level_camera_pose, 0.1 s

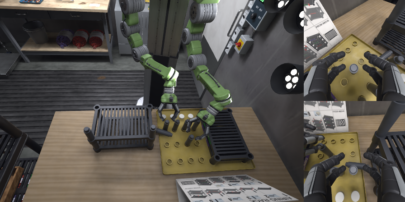R 146 773 476, 1 71 -70, -100 -1 -2, 45, tips 18 -31 146, 18 30 146, -18 30 147, -18 -31 146. L 284 779 385, -51 71 -49, -70 0 72, 45, tips 18 31 147, 18 -30 147, -18 -30 146, -18 30 147. Base. Camera 947, 5 79 61, 100 -7 0
R537693369501571430400499498045t500500500i500500500m500500500r500500500 L571695346449571451430500572045t500500500i500500500m500500500r500500500 B500500500

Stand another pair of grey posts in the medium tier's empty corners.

R538695369502571429400500497046m500501500 Lm500499500
